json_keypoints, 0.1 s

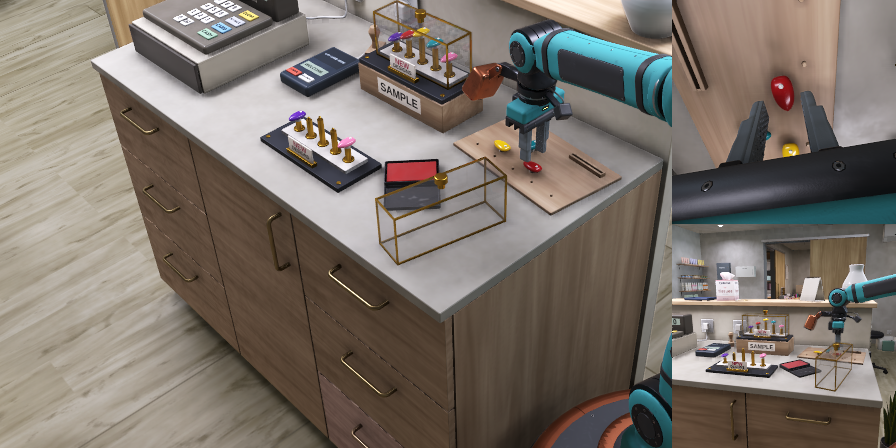R 517 110 919, 0 1 -100, -46 89 1, 33. Base. Camera -875 661 1971, 77 -8 -63, -19 -98 -10
{"arm": {"points": [517.0, 109.5, 1038.5, 528.8, 87.0, 918.3, 504.6, 133.8, 918.7]}, "base": [0.0, 0.0, 0.000]}

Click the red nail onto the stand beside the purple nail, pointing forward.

{"arm": {"points": [516.7, 108.1, 1032.7, 528.7, 85.2, 912.5, 504.4, 132.0, 912.8]}, "base": [0.1, 0.2, 0.000]}
